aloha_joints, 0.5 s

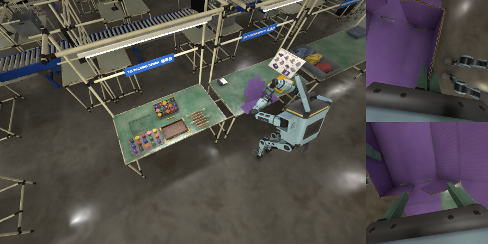R joints 94 21 -61 79 69 -103 -41, 573 -124 899, -2 6 -100, 100 2 -2, 92. L joints 86 22 -74 102 70 -77 -15, 448 -17 840, 0 -38 -93, -100 -1 1, 3. Torso joints 415. Base. Camera -235 1539 2548, 48 -20 -85, -43 -90 -4
[1.504, 0.381, -1.298, 1.785, 1.222, -1.352, -0.263, 0.02, 1.634, 0.370, -1.072, 1.379, 1.198, -1.790, -0.715, 0.84, 0.415, 0.000, 0.000, 0.000]

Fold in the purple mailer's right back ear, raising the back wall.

[1.502, 0.375, -1.302, 1.769, 1.201, -1.345, -0.245, 0.00, 1.605, 0.452, -1.150, 1.546, 1.251, -1.742, -0.604, 0.83, 0.416, 0.000, 0.000, 0.000]
